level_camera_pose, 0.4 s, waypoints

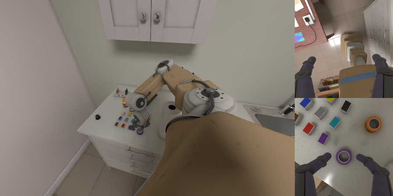R -49 565 402, -11 93 35, 95 0 30, 57, tips 0 -37 146, 0 36 146. L -334 155 -91, 0 100 0, 49 0 87, 126, tips 0 75 146, 0 -74 147. Base. Head -61 38. Camera 610, 0 62 78, 100 0 0
R488641350489593535595500530057t500500500i500500500 L416539227500600500549500587126t500500500i500500500 B500500500 E500500

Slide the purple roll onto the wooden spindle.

R488643350489593534595500530057 E501500
